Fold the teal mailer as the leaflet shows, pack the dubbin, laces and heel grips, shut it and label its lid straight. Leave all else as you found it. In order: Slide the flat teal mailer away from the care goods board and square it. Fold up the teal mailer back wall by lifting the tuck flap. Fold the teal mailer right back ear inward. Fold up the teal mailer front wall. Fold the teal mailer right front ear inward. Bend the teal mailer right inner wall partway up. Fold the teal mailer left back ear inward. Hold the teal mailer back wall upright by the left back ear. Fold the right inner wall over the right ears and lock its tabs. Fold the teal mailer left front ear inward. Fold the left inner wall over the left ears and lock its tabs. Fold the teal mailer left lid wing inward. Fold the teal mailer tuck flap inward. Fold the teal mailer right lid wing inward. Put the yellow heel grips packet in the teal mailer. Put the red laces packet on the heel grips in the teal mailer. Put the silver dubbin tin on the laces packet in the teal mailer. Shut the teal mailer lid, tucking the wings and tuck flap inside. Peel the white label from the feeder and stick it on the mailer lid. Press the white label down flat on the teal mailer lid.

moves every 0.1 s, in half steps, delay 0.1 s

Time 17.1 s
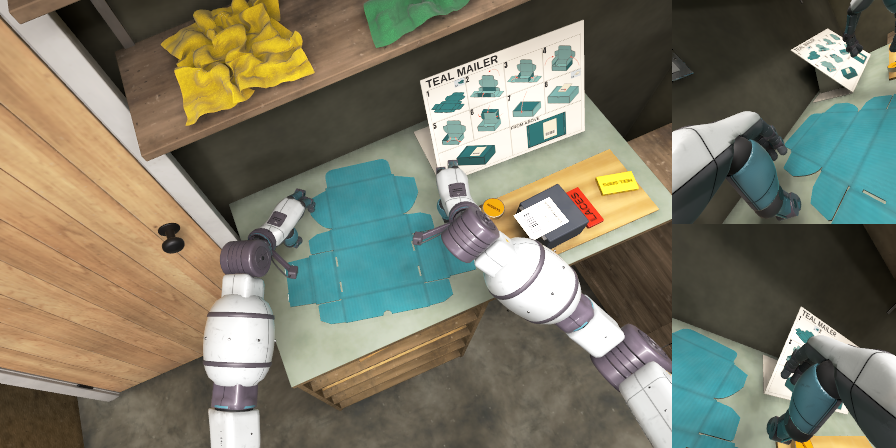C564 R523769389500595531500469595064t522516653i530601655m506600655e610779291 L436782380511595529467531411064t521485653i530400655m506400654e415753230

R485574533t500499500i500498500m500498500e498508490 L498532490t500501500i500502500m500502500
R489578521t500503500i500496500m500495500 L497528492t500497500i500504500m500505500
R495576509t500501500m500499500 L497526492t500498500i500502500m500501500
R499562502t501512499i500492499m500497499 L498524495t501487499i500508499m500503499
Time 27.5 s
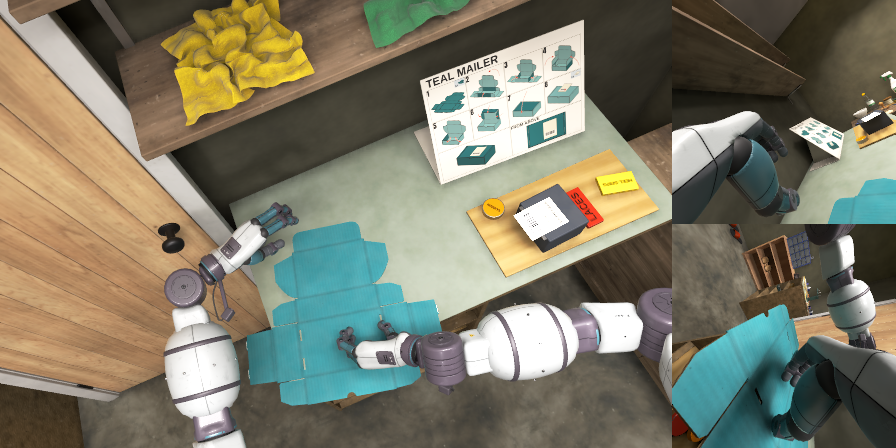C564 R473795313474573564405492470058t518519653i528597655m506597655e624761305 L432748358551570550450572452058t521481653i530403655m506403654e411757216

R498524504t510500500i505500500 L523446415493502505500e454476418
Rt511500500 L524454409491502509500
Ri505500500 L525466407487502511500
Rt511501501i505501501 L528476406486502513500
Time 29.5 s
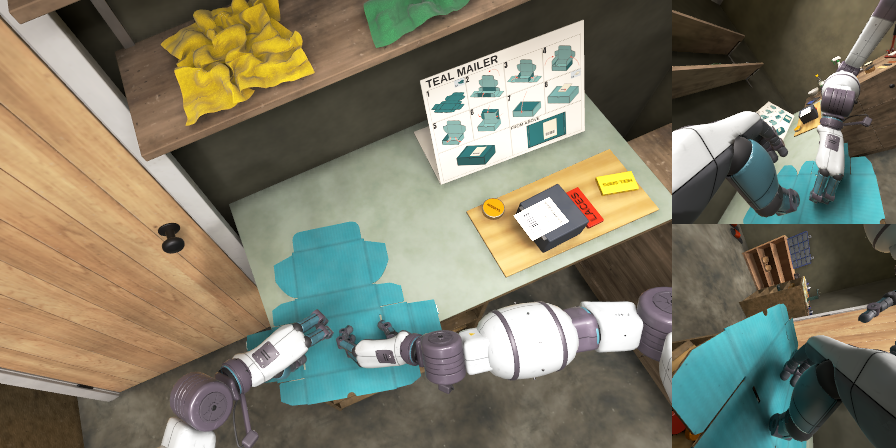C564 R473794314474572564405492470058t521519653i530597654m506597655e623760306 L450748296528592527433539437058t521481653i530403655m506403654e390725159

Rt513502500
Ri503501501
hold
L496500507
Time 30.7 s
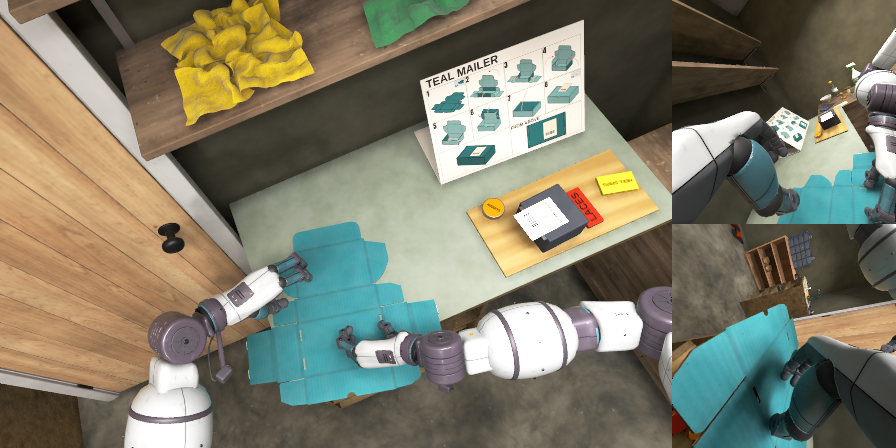C564 R473794314474572564405493469058t521519653i530597654m506597655e623760306 L439737329536587532435549441058t521481653i530403655m506403654e396741194

L461522606507500495500e535526594
Rt514502500 L460530603505500494500e536522591
L450538589505500494500e531514579
R503524499t508502500i501499500m500498500 L438546572505500496500
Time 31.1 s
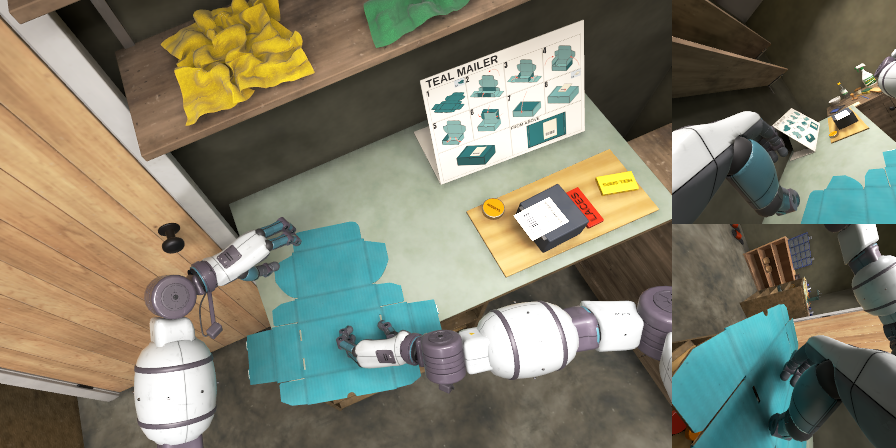C564 R473794314473572564405492469058t521519653i530597655m506597655e624760306 L432742349541584535437554444058t521481653i530403655m506403654e403746213

R512492495t503505500i500495500m500495500 L416544540502500501500
R524458492495502497500t501505500m500495500e520470515 L404538507497500505500
R532448499487510504500t500504500m500495500e531474509 L401526474495504511500
R537464506477518510500t498503500i500497500m500498500e539492493 L411522450494512517500
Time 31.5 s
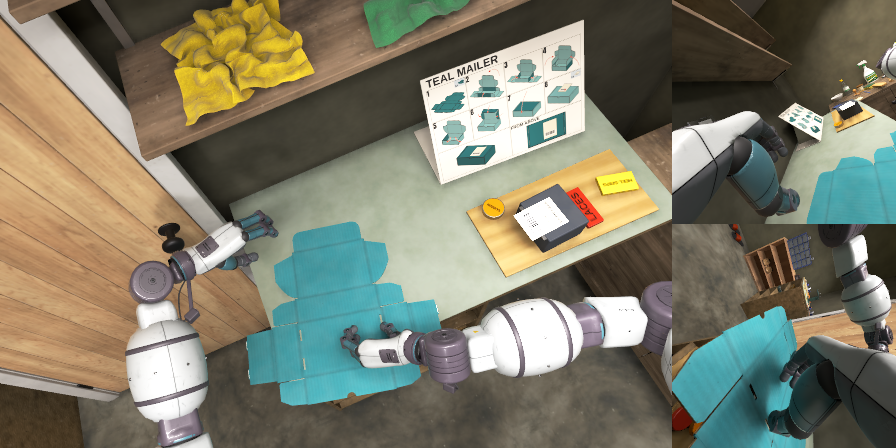C564 R476788314475574562405491472048t522524653i530593655m506592655e627756308 L414749352540585534435552445058t521481653i530403655m506403654e404743219

R540494509469522513500t500513498i500491498m500495499e547516479 L423524431490516520500
R540496518468522515500t499500500i500498500m500499500e549516476 L434526423490516520500
R539500520469522513500t499498500i500501500e550514474 L461536415488516519500
R540500518469522513500m500502500e548514473 L493546409487520520500
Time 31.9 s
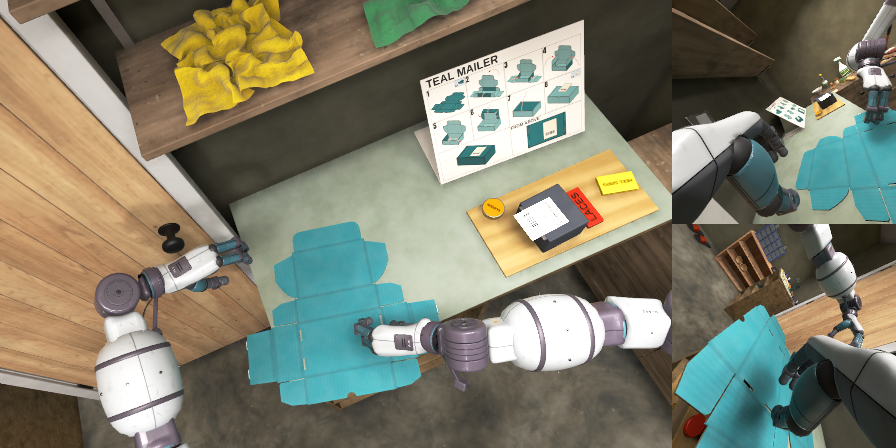C564 R485787316475584548403477490041t521527653i530589654m506590654e637759303 L401754337532591525423540450058t521481653i530403655m506403654e399738213

R540502518469522513500 L526554410487520520500
R540502518470522514500 L546560416488518519500
R543504522470522514500 L557568424489518517500
R543504522470522514500 L563572434489518517500e492508442
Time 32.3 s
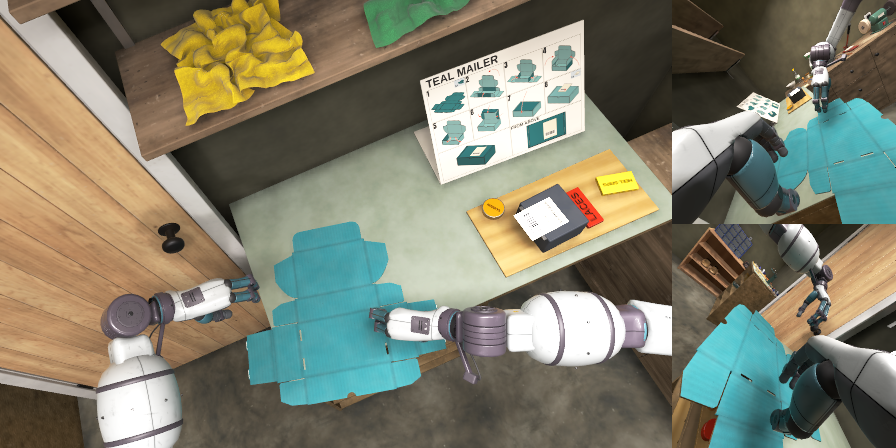C564 R494787319472591530407467513045t521525653i530591655m506591654e646761298 L409768318520597514412524460058t521481653i530403655m506403654e396740199

R544506525469522513500 L573574450489518517500e497508462
R544506525469522513500 L584572467489518517500e502512483
R541506526470522514500 L592568482490518515500
R537506524470522514500 L597564491490516515500
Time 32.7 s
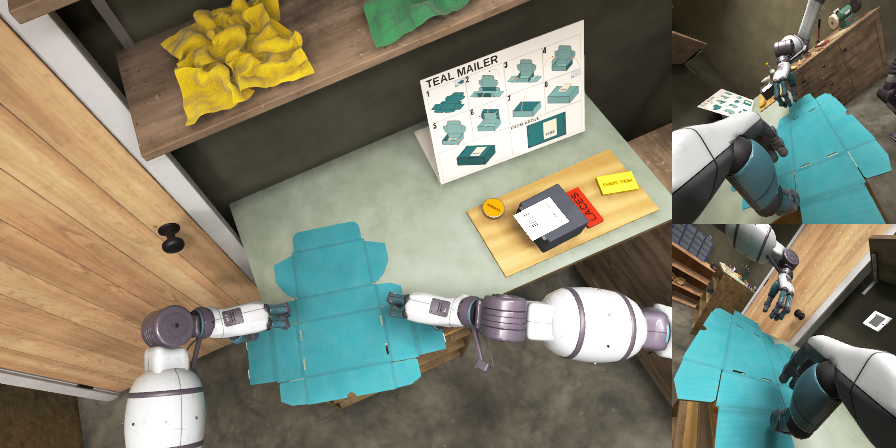C564 R502788324467593515414463535045t521525653i530591655m506591654e655762292 L425782311509599506405510470058t521481653i530403655m506403654e396742194

R528502524469522516500 L581562496491514513500
R519502523468522515500 L557566498492512512500
R510506523469522513500 L530560499495508506500
R502506526470522514500 L509546500498504504500
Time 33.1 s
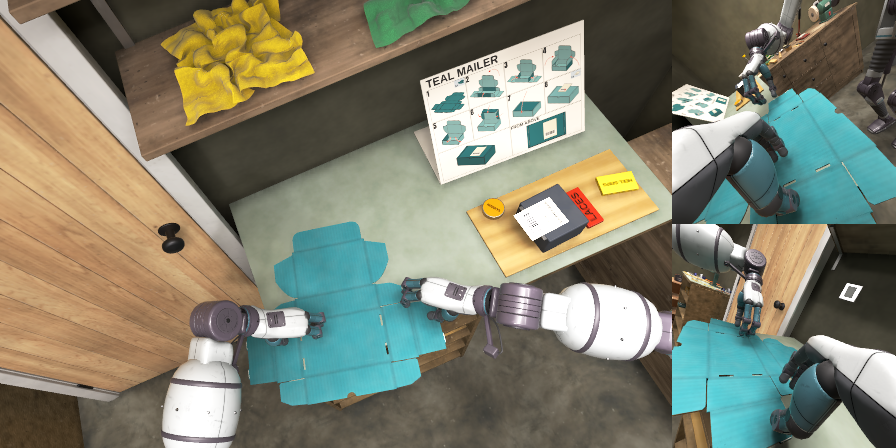C564 R506788328458591500424465556045t521525653i530591655m506591654e659765287 L435794311502600501403502476058t521481653i530403655m506403654e399747198

R496506529470522514500 L498538499
R494506533470522514500 L498536499
R494508537469522513500 L501534498
R491510543469522513500e483518494
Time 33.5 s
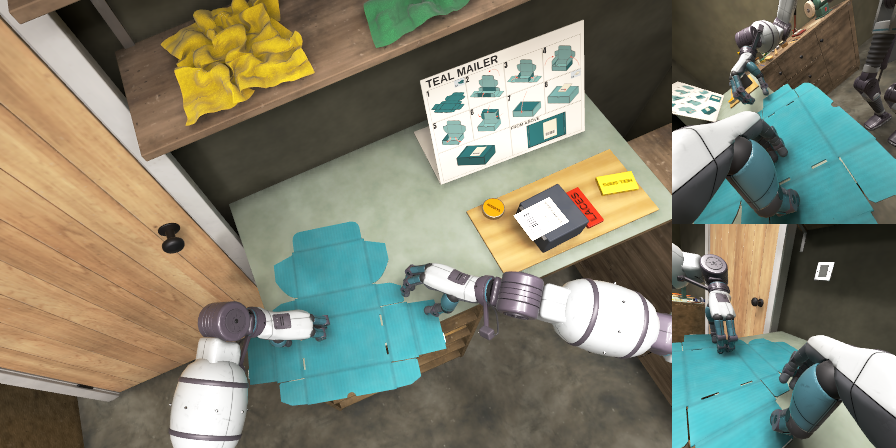C564 R505789334448585487438473573045t521525653i530591655m506591654e657769285 L435795311501600501403501476058t521482653i529404654m506403654e400748198

R487512547469522513500e479518496
R484512548471522512500e477520497 Li501498500
R488508532482516509500
hold
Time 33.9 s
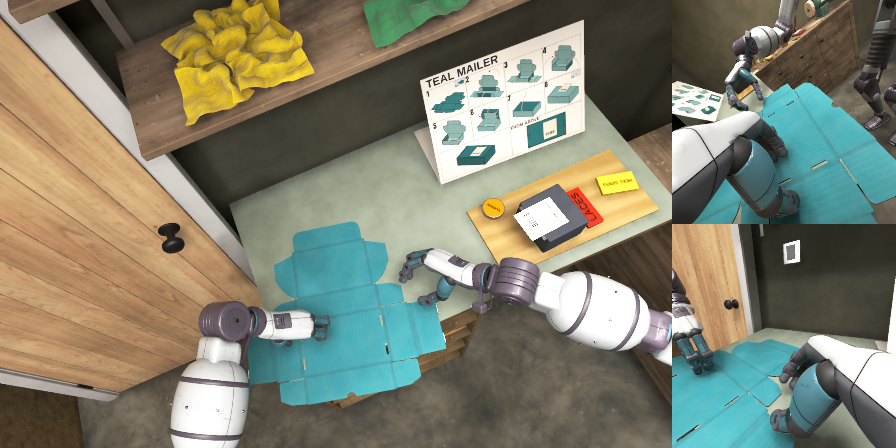C564 R502790341440577480449482584045t521525653i530591655m506591654e653772284 L435795311500600501403500476059t521482653i530404654m506402654e400748198

Li501498501
R496500503 Lt501498500
Li501497501
hold
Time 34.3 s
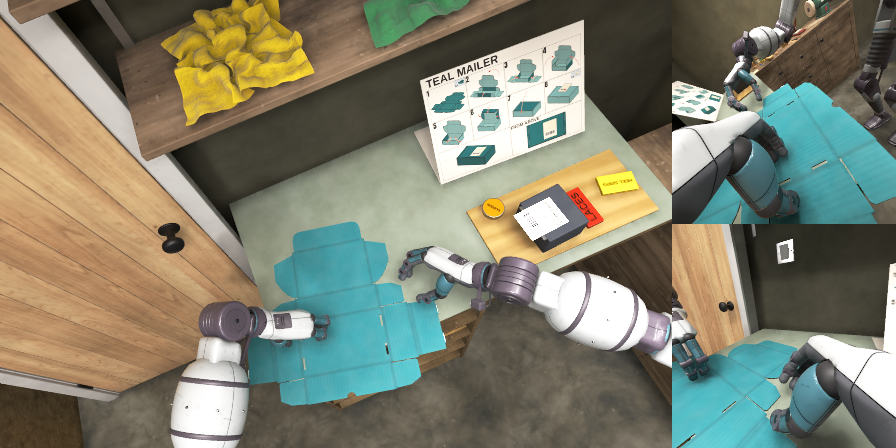C564 R502790341440578481449481584045t521525653i530591655m506591654e653773284 L435795311501600501403501476059t521482653i530404654m506402654e400749198

R495502504 L498534499t501498501
R495504506 Li501497501
R494504508
R495502506 Lt500498501
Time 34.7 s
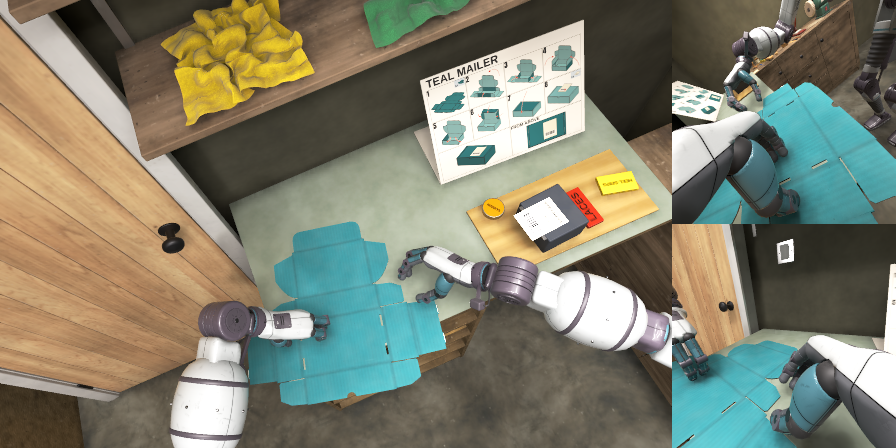C564 R502790341440578481449481584045t521525653i530591655m506591654e653773284 L435795311500600501403501476058t522481653i530403655m506402654e400748198

hold
hold
L499524497
L499516497t500499500
L495514497500498496500i501496501
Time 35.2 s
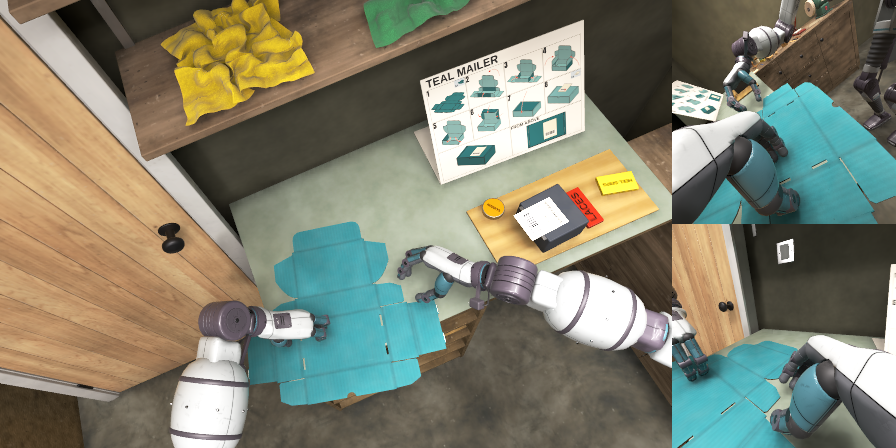C564 R502790341440578481449481584045t521525653i530591655m506591654e653773284 L435795311500600501403500476058t521481654i530403655m506402654e400748198

L492514498502496496500
L490514497501494498500
L488514496501494498500t500502500i499499500
L487514495499494497500i499500499
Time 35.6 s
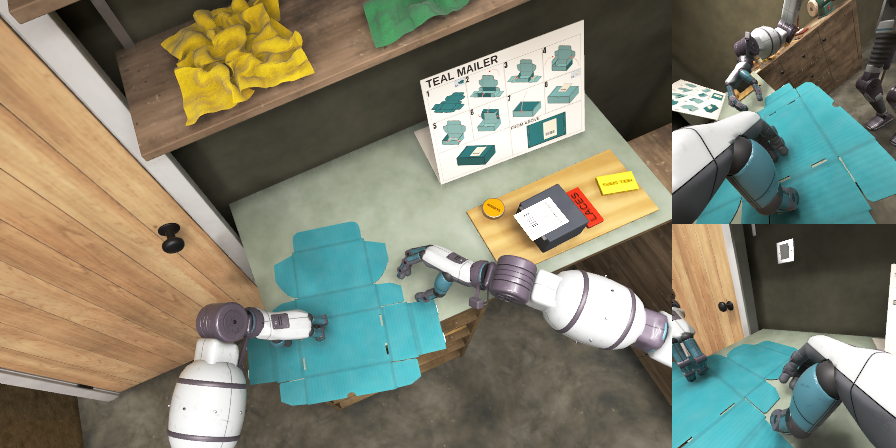C564 R502790341440578481449481584045t521525653i530591655m506591654e653773284 L434795310501600501404501473056t521477653i531400656m506402654e400748197

L486514497501494498500t501505500i499502499
L490514497t502508500
Lt501510501i500502500
L496512498498498499500t501512501
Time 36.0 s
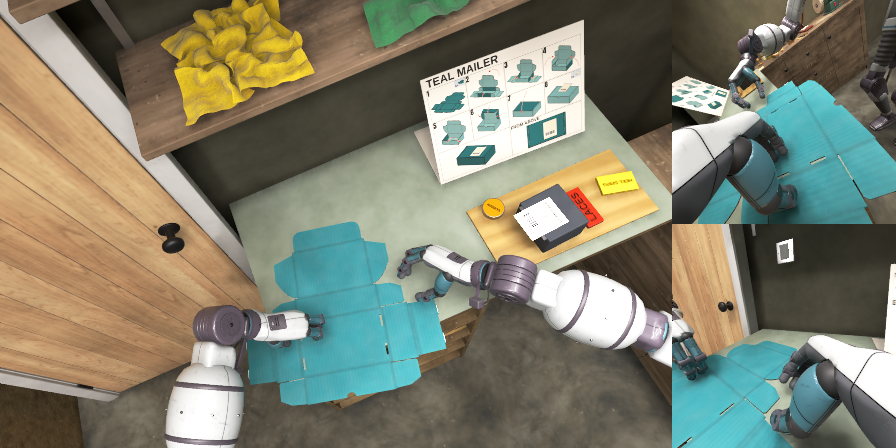C564 R502790342440578481449481584045t521525653i530591655m506591654e653773284 L433795310501600501404501471053t521475652i530401655m506402654e399748195

Lt501512501i500503500
Lt502511501
R497500501501498498500t500498500i500502500m500502500 L495508497501498498500t501504501m500502500
R493486501510492494500t500495500i500505500m500505500 L491488500505486494500t500499500i500501500m500501500
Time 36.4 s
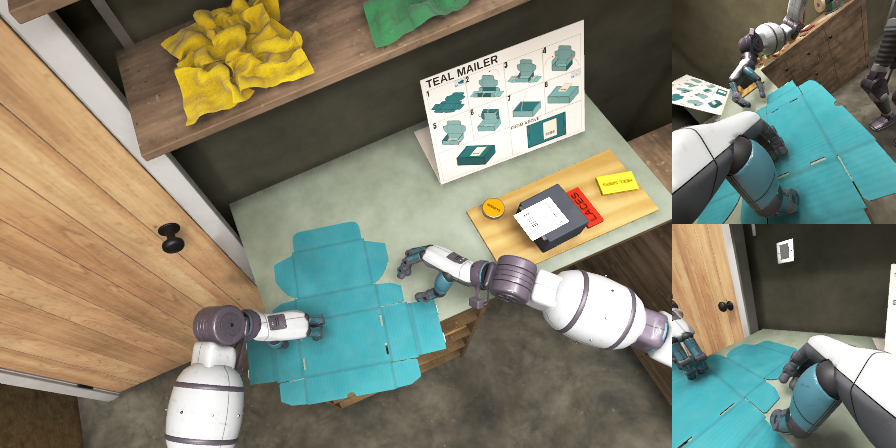C564 R502790342440578481449481584045t521525653i530591655m506591654e653772284 L433795310501600500405501470059t521481653i530402655m506403654e399748195

R487470500521484490500 L486466502508474488500t500494500i500503500m500502500e485484459
R487464495529478488500 L485460494512468486500t500489499i500505500m500502500
R490468493529478488500 L485472481512466486500t500490499i500506499m500503499
R492480489529478488500 L482484461512466486500t500503500i500499500m500499500
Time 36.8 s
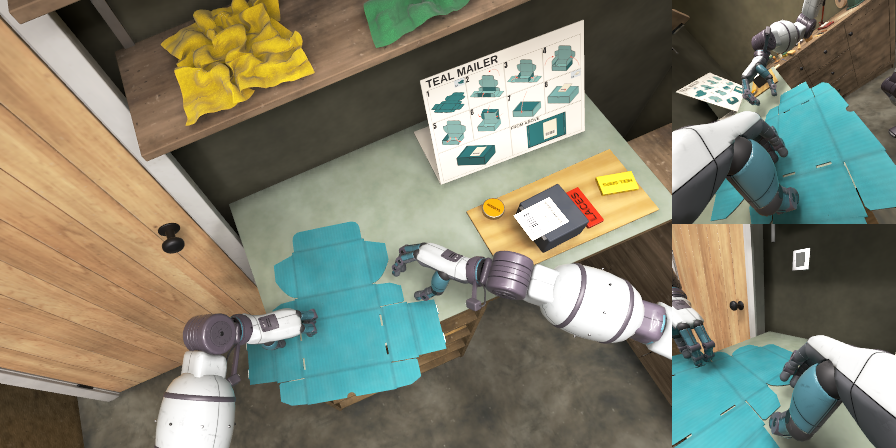C564 R500785341447584487438473574055t521520653i530596655m506596654e652767291 L430790310507600507412509454048t522474653i530406655m506405654e396745185

R492486489529478488500 L474486446511466488500m500499500
R487494491528478490500 L471490433511468488500e476430380
R481496497526480489500 L470492428511468488500e472394384
R478500500525482490500 L471492433509470487500e473372400
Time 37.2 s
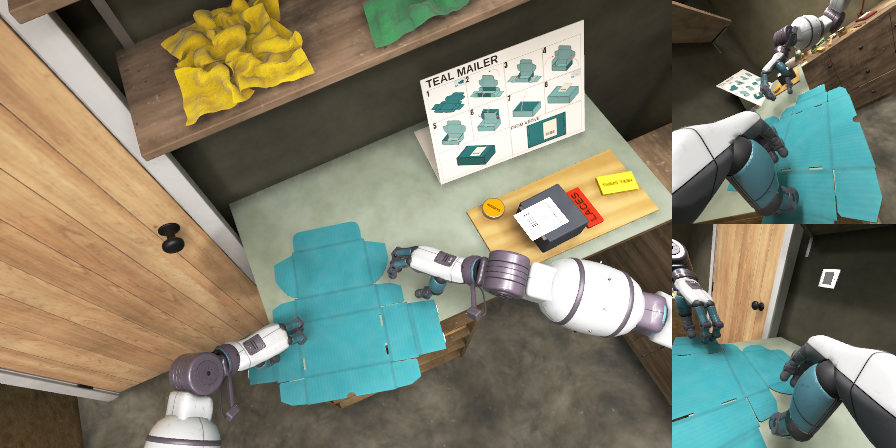C564 R497782340457590499425465556055t521520653i530596655m506596654e650762295 L425786298514598517428522434054t521479653i530404655m506405654e391731162

R477504502523482490500 L474494442509472487500t500501500e480374420
R478506504523482490500 L477496452508472488500
R479506502526480489500 L479498462511470488500
R483516498523482490500 L484508474509474491500
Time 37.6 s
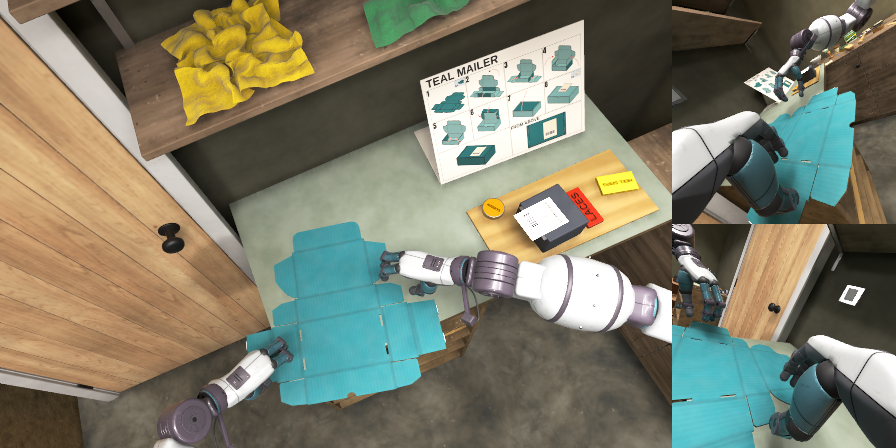C564 R493782341462592508417462541055t521520653i530596655m506596654e646758300 L421785288517595525443530423055t521479653i530404655m506405654e388705149

R491530495 L490528488505484496500
R498546499 L498544499
R499550502 L499552502
R497542496 L502540505
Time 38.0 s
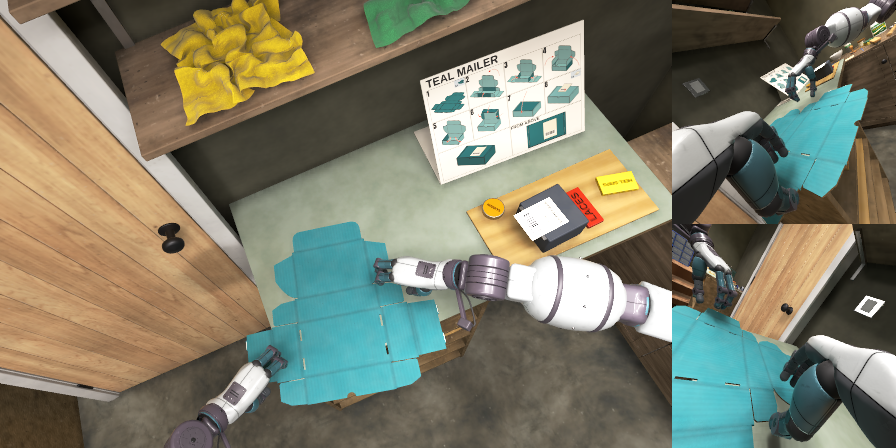C564 R492789341465593513413463533055t521520653i530596655m506596654e645760299 L419791286517594530452534419055t521480653i530404655m506405654e388706148

R493520483 L511522514
R488510480500498500500 L514506521
R478508491500496500500t503498501 L506502514500496500500
R474508502500494500500t505497501 L497502505500494500500
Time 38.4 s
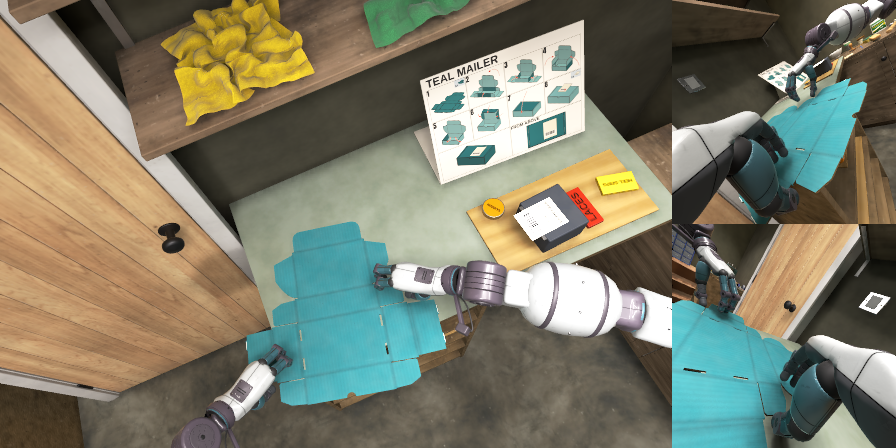C564 R491792339465593513413463532053t518522652i530596655m506596654e643761299 L421795289517594530452535419055t521480653i530404655m506405654e389713149

R470510509499492502500t505498501 L490502497500492500500
R475510510t505500501 L490502497500492500500
hold
R494512504501498503500
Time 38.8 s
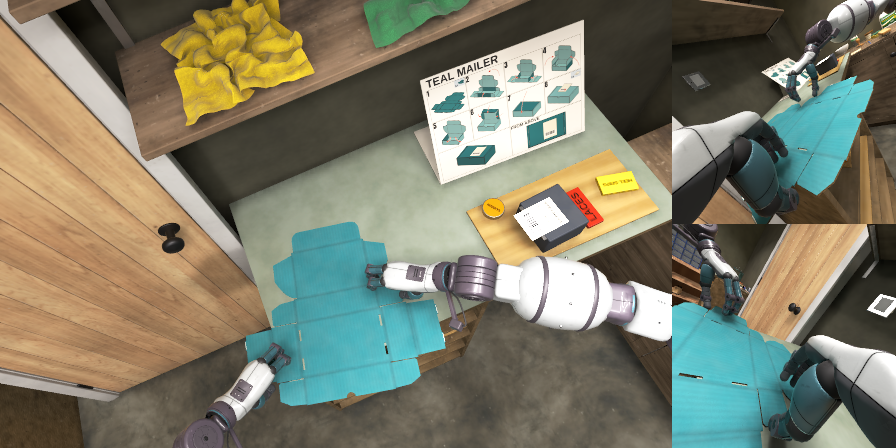C564 R486791340466593511411464528058t521517653i530596655m506596654e639759302 L419795289516594531457535417055t521480653i530404655m506405654e389710148

Rt503503500
Rt502504500
hold
Rt501505500
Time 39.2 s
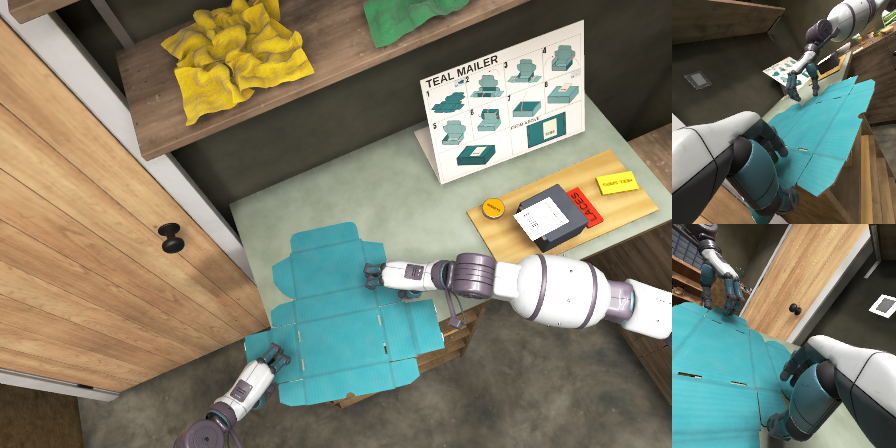C564 R486791340466593511411464527057t523518653i530596655m506596654e639759302 L420795289515594531457535417055t521480653i530404655m506405654e389710148

R496512500
Rt500505500 L500500500
L502500501
hold
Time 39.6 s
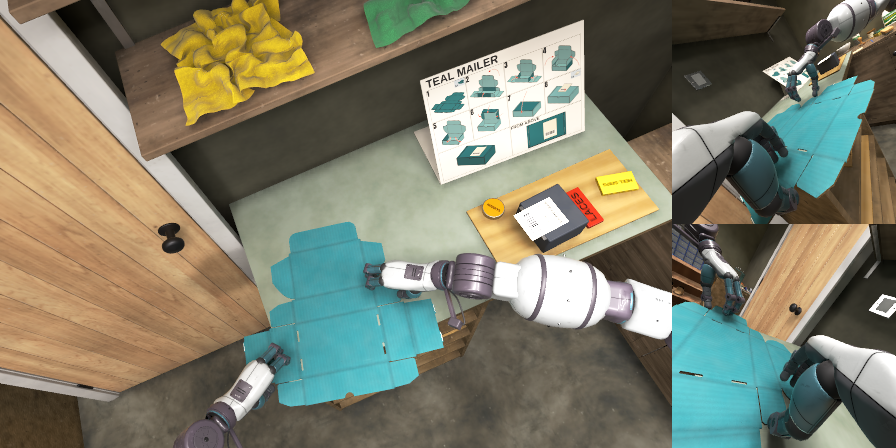C564 R486791340466593511411464527055t523520653i530596655m506596654e639759302 L420795289515594531457535417055t521480653i530404655m506405654e389709148

Rt499503500
Rt499502500
hold
R498508499t499501500i500498500m500499500e504502497 L498498499t500498500i500502500m500501500
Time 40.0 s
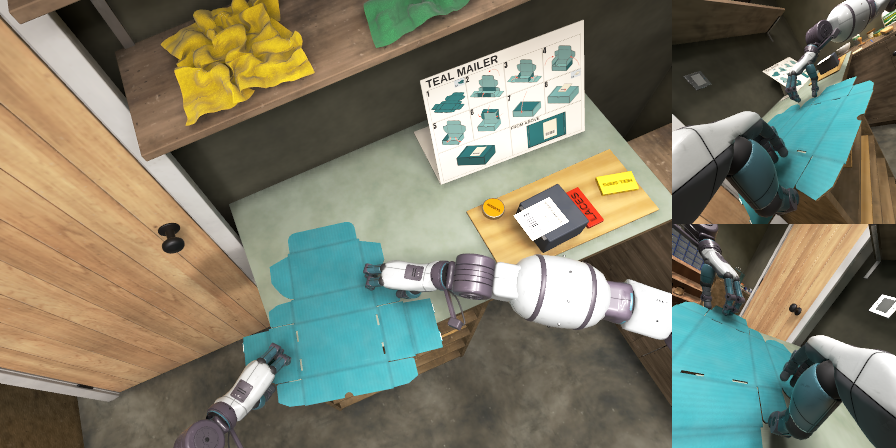C564 R486792340465593511411464527054t522522653i530596655m506596654e639759302 L420795289515594531457535417055t521480653i530404655m506405654e389710148

R504494488504502502500t499500500i500495500m500495500e509502496 L493478492501502498500t500495500i500505500m500505500
R509476478506502501500i500492500m500492500 L489456483505506496500t500492500i500509500m500508500
R514462469507502499500t500499500i500490500m500490500 L488442480505508494500t500490500i500505500m500510500
R499466450508502497500t500505500i500498500m501500500 L486456506508510493500t500497500i500505500m500504500
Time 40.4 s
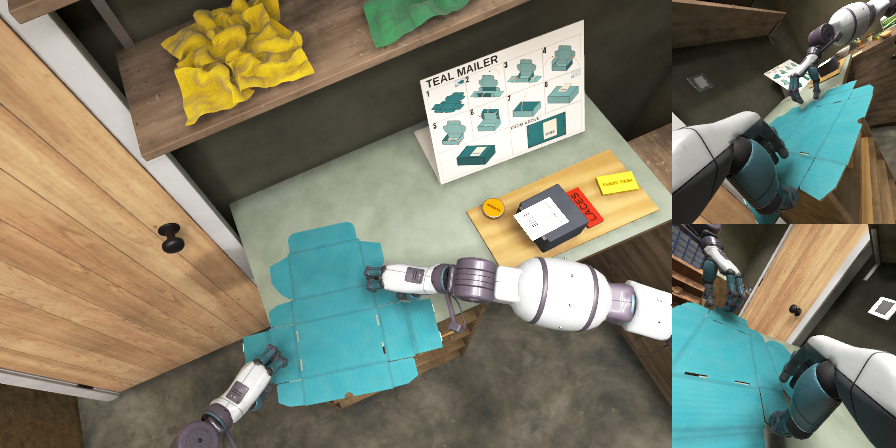C564 R487789337465593514411463527047t521522653i530590655m506590654e642759301 L418789287518593532455537419043t521474653i530411655m506411654e388698148

R478480428507502495500t500501500i500499500m501500500 L482480543511512492500t500498500i500504500m500504500e507590504
R460494412507502495500t500504500i500498500m500498500 L478502570512512490500t500502500i500501500m499500500e516660522
R455498409509502496500t500505500i500496500 L475502588512512490500t500495499i500503499m500502500e524674546
R456504403509502496500m500495500 L480506595506510492500t500499500i500501500e530668569
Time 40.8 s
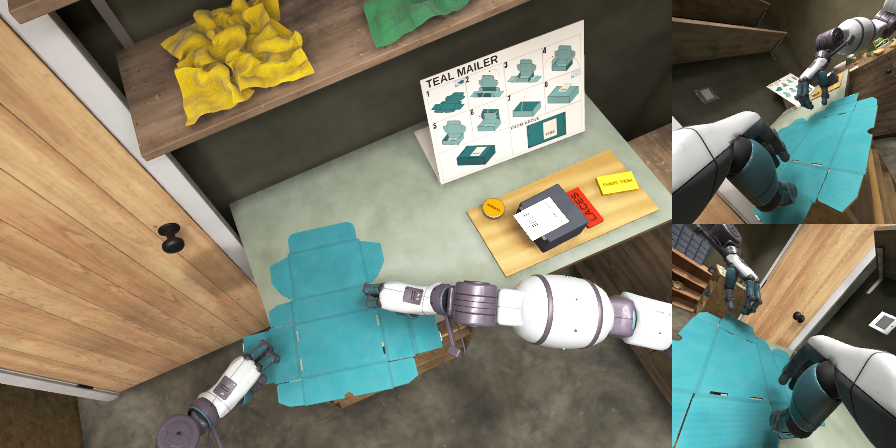C564 R483785323468593519411464526041t522525653i530586655m506587654e635766298 L415784296526589537451545425036t521471653i530414655m506415654e391722152

R457502399510502494500t500505500i500498500m500497500 L482500601505506494500t500499500m501500500
R454502397512502495500t500505500 L484496604507506495500t500494499i500505499m500502499
R450506396512502495500t500509498i500493498m500498499 L484498606509506496500t500499500i500501500m499500500
R445512397510502494500t500501500i499500500m500500501e419544470 L482502605506506496500t500498500i500502500m500501500
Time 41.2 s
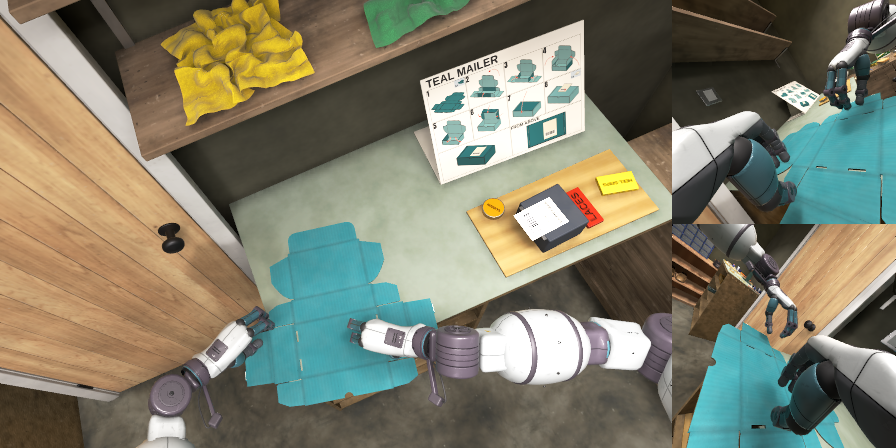C564 R472786300472592528410465525029t522533653i530582654m506583654e621777293 L412784319533585540449552432028t522466652i530418654m506417654e396746172

R443524401510500494500t499500500i500501500m500501500e418540467 L482500605506506496500t500502501i500497501m500499501
R451528421509500496500t500498501m500501501e432534467 L482498605507506495500
R474520455 L484502604509508496500
R493504487 L488500606509508496500e538512632
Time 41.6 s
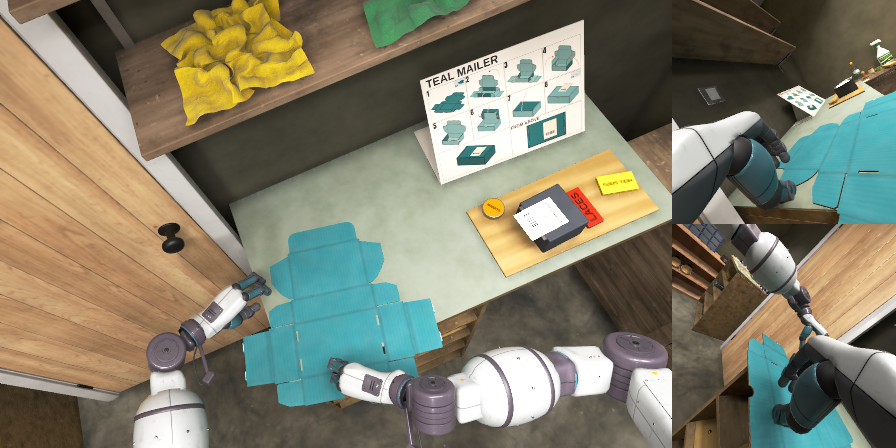C564 R463790284476591533409467524030t522533653i530583654m506584655e608783287 L408783341539582542447558437032t521468653i530416655m506416655e403754198

L495504605509508496500e541500634
L505508604509508496500e547494632
R500502500500500500500 L518514600509508496500e553490629
R500506500 L534522592507508495500
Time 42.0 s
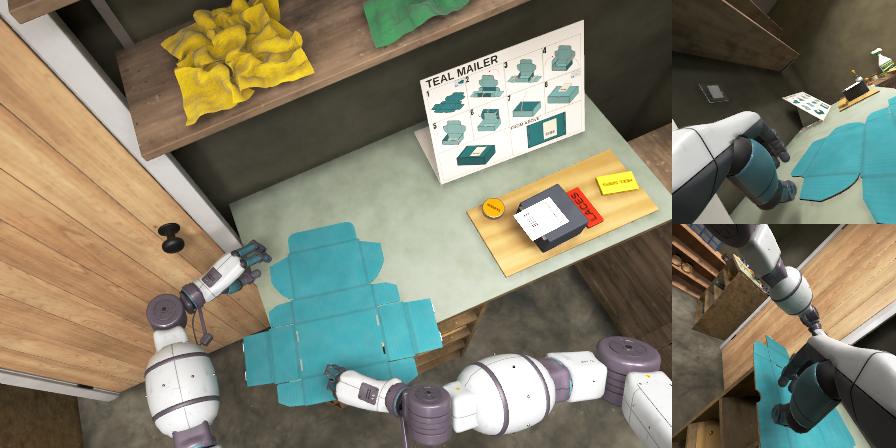C564 R463790285476591533409467524030t522533653i530583654m506584655e608783287 L410785362546577544446564445032t521468653i530415655m506416655e413753226

R500514500 L552532578510508494500
R502524501 L554538557507506495500
R501530498 L535528529
R500526500 L507506508502500501500
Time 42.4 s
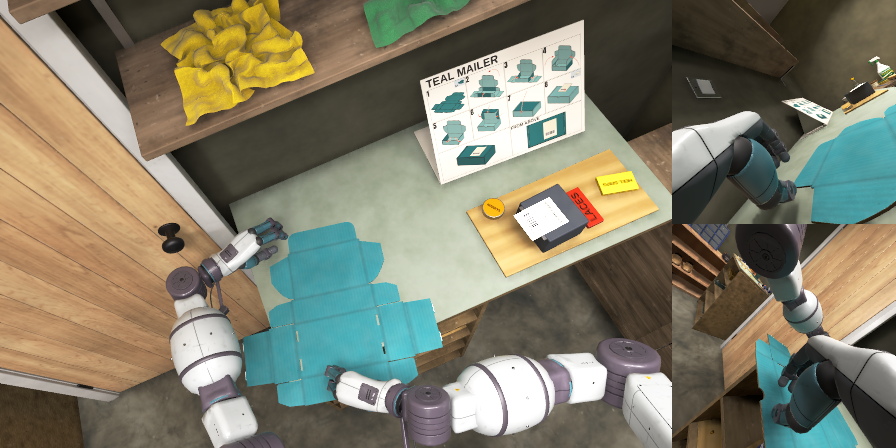C564 R463793285476591533409467524029t522533653i530583654m506584655e609785285 L419790374551573545446568451032t521468653i530415655m506416655e424752243

Rt499499500
hold
R500502500 Li500501500
hold
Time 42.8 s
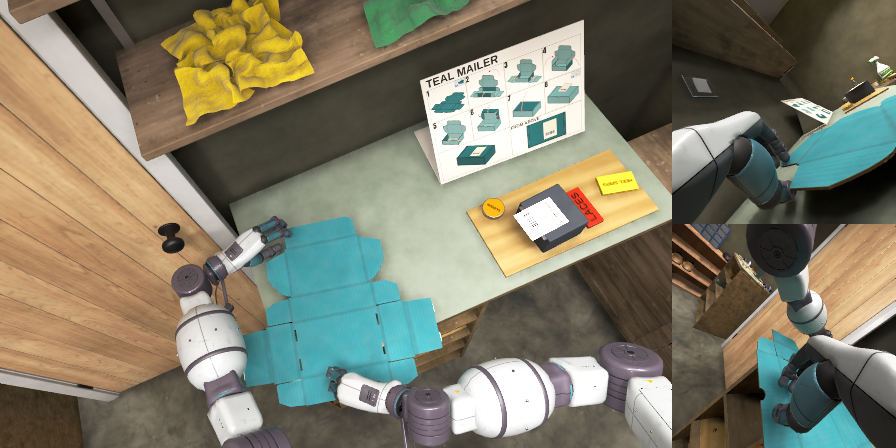C564 R463796284476591533409467524029t521533653i530583654m506584655e609785284 L419790374551573546446568451032t521468653i530415655m506416655e423752242

hold
Rt501498500
hold
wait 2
R500502500t501498501 L520498506
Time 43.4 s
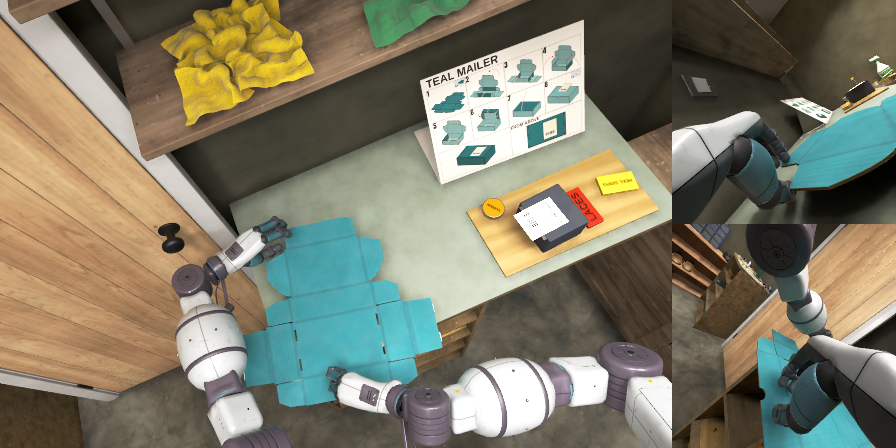C564 R463796285476591533409467524029t521533653i530583654m506584655e610785284 L419790374551573546446568451032t521468653i530416655m506416655e423752242

R500504500 L537496510501500498500
L545494509506500492500
R502504501 L536492505512500486500t500498500i500503500m500502500
L518496500514500487500t500495500i500506500m500505500
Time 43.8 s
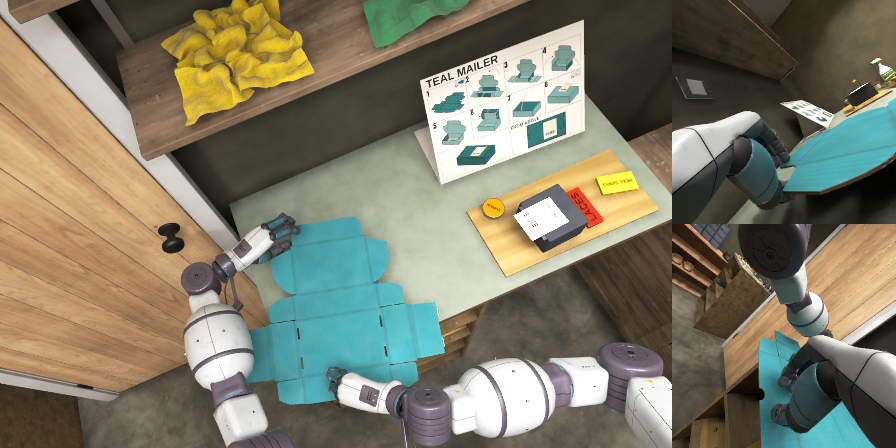C564 R463796284476591533409467524031t523532654i530583654m506584655e610786284 L426789376554569549449573454031t521468653i530417655m506416655e426757240

Rt499499500 L502494496511500488500i500506500m500505500
Rt498499500 L494496495510500489500t500495500i500505500m500505500
L496498494509500491500t500497499i500504499m500502499
Rt498500500 Lt501487496i500510497m500505498
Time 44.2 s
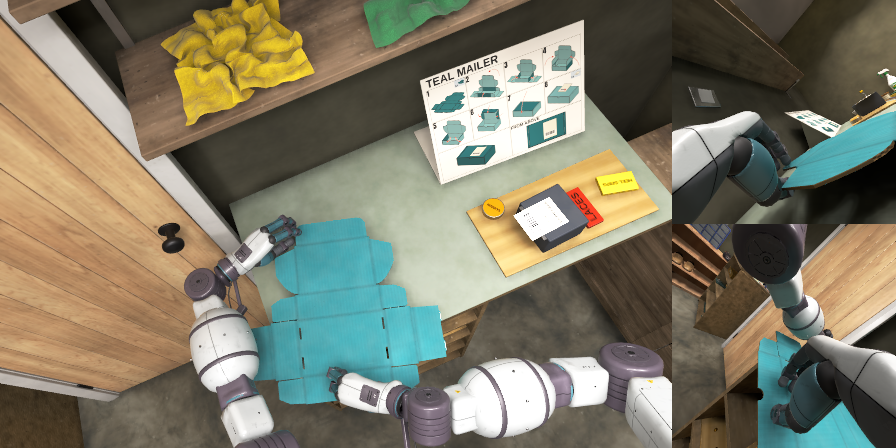C564 R463796284476591533409467524031t523532654i530583654m506584655e610786284 L426787375559561553455579460019t521462653i530423655m506422654e427759241

L498500499t502481494i500513495m500507497
Rt498500500 Lt502486496i500509497m500505499
Rt498500500 Lt501497500i500502500m500501500
L501500503t499515504i500488503m500493502
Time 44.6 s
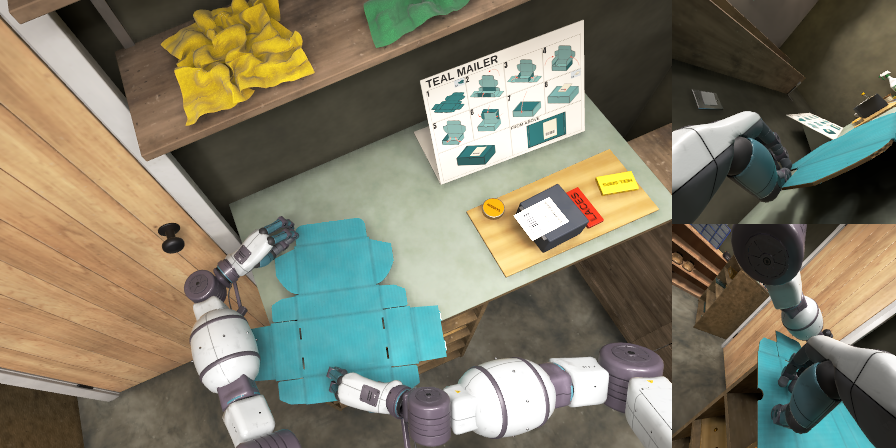C564 R463796284476591533409467524031t522532654i530583654m506584655e610786284 L426787375559560554455580460000t522448649i530432652m506427652e428759241

Rt498501500 L502500510496508503500t499518504i500485503m500490502
L502500517495514506500t499517503i500485502m500490502
L502498521493516510500t500510501
L503504520491516509500t500504500
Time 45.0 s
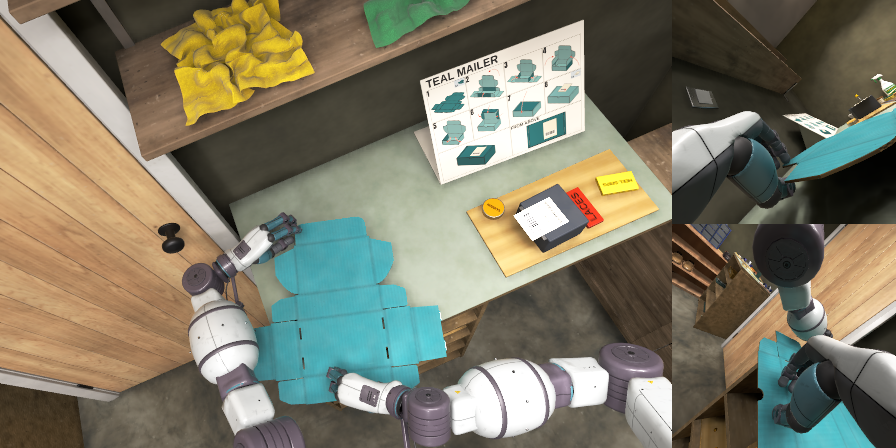C564 R463796284476591533409467524030t520533653i530583654m506584655e610786284 L427787377561563548450577462030t521467653i530416655m506417655e430750251

L508502515491514509500m500499500
L523504512492510512500
Rt500500499 L533508510492506512500
L535504507
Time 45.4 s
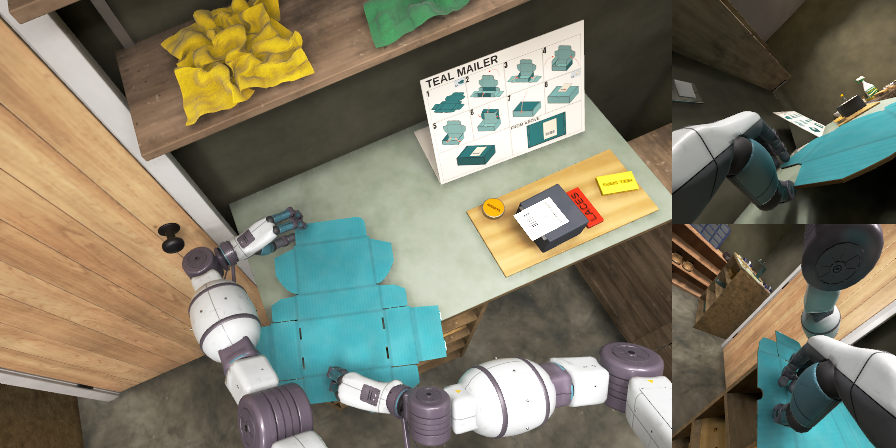C564 R463796284476591533409467524029t520534653i530583654m506584655e610786284 L432789380559570539441571461032t521468653i530416655m506416655e434742260

L530488507500500500500
Rt501499500 L521478502504500493500e488526471
L514474498507500490500e489514481
L504484497e494506490
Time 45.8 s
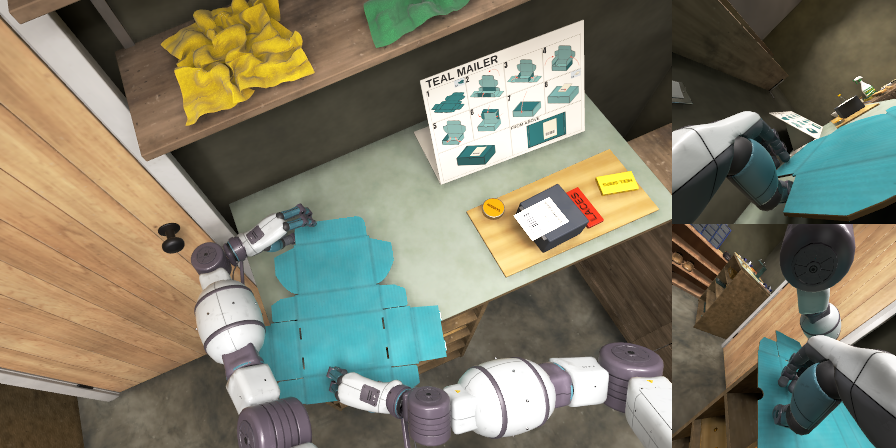C564 R463796285476591533409467524030t520533653i530583654m506584655e610786284 L436785380562567541444574463032t521468653i530416655m506416655e432747255

Rt501499501
L500500500
Rt501499501
hold
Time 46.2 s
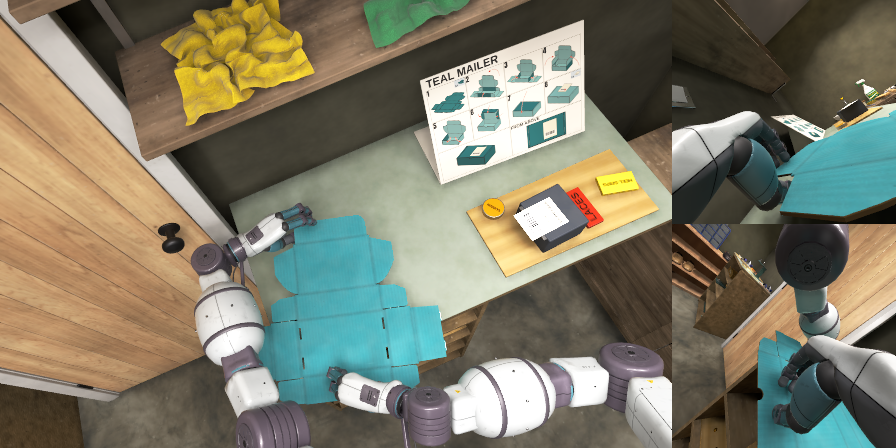C564 R463796285476591533409467524030t521533653i530583654m506584655e610786284 L436784380562567541444574464032t521468653i530416655m506416655e431748254

R498490499503498499500t501496500i500504500m500503499 L500500500501500498500
R493468496509494496500t501491500i500507500m500506499 L499498497503498495500
R496452500516488490500t501487500i500510501m500510500e474462543 L497498496503496495500
R503452511523484485500t500489500i500511501m500511501e481448558 L497500496
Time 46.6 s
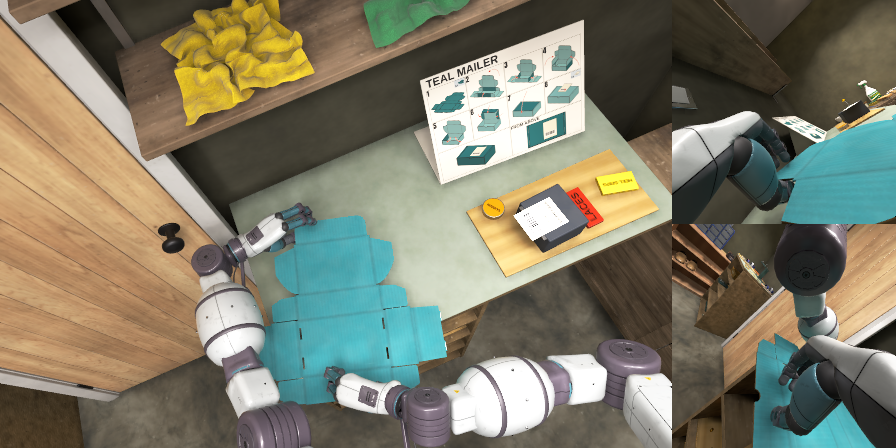C564 R463790285478589539406469516048t522523653i530591655m506591654e607782288 L436784380563565543447576464032t521468653i530416655m506416655e431749253

R519462532527480482500i500508500m500508500
R536476557527480482500 L502500501
R546490577527480482500
R547506587527480482500
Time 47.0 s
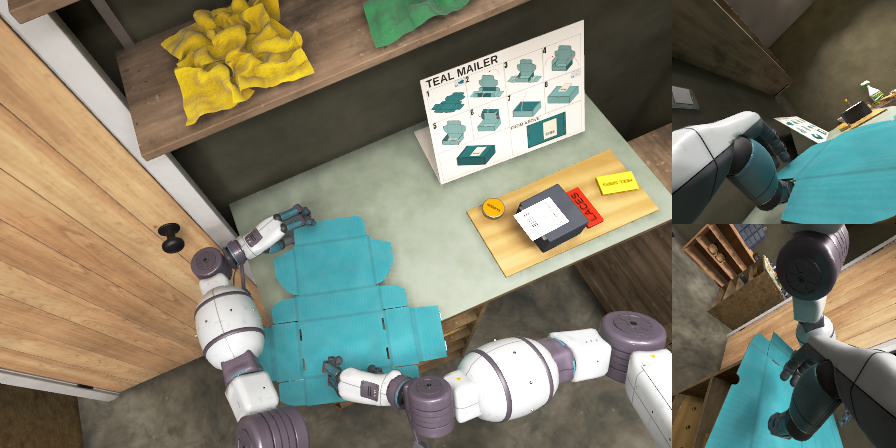C564 R469785295481583552402478500058t522518653i530597655m506597654e612770300 L436784380563564543447576464032t521468653i530416655m506416655e431750252

R540518584527480482500e557434543
R532530568527480482500
R521534547521484486500
R510540521511490492500
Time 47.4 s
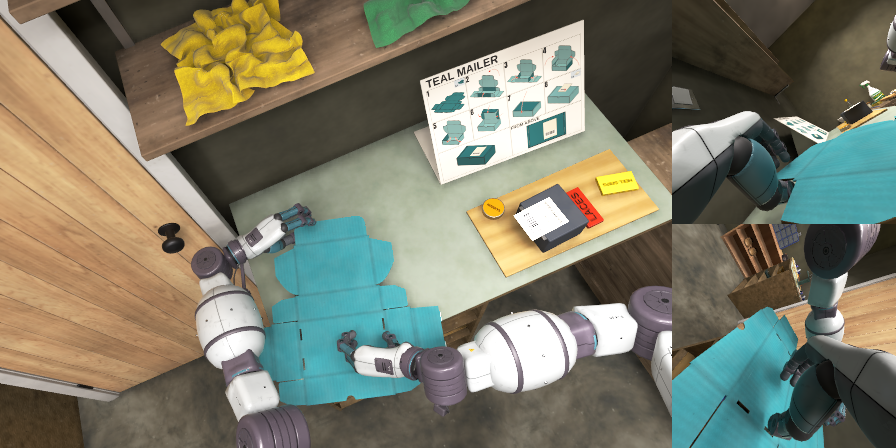C564 R476790310483575564402491484058t522518653i530597655m506597654e621759306 L436784380563564543447576464032t521468653i530416655m506416655e431750252

R502538505
R500540500
R501534498
R500528500
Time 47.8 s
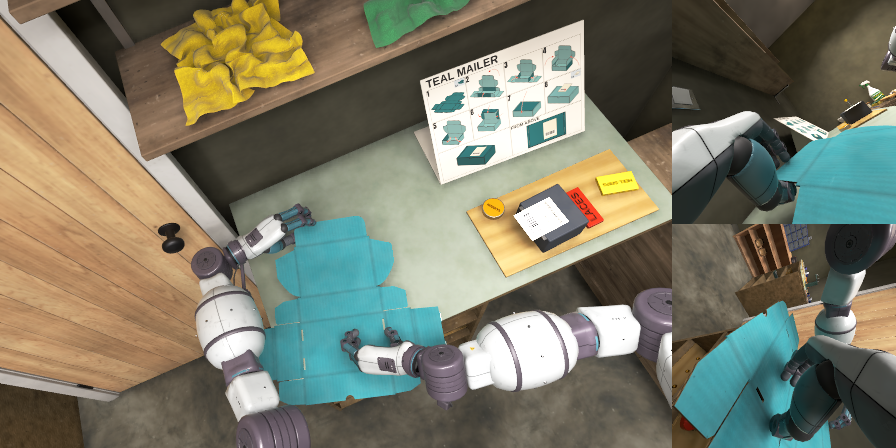C564 R476795310482573566402492482058t518519653i527597654m506597654e622761305 L436783379563564543447577464033t521469653i530416655m506416655e431749252

Rt504500500
Rt506500500
Rt507501501 Lt501499501
Rt508501501 L499484497t501503501i500497500m500497500
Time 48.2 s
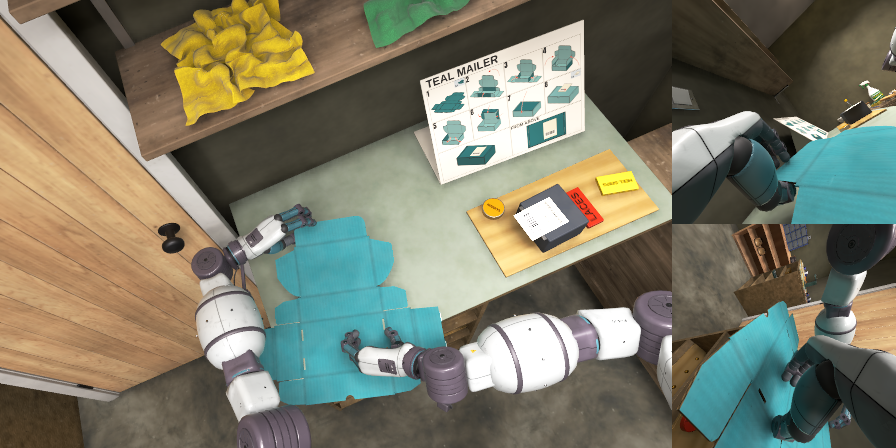C564 R476795310482573566402492482058t517518653i527597654m506597654e623762304 L436784379563564543447577464033t520469653i530416655m506416655e431749252

Rt509501501i504501501 L504452484500496500500t502507501i500493500m500493500
L507424472500494500500t502511500i500490500m500490500
Rt510501500 L511408461t503513499i500490500m500490500
Rt511501500i505501501 L512398455499498502500t503511499e445508420
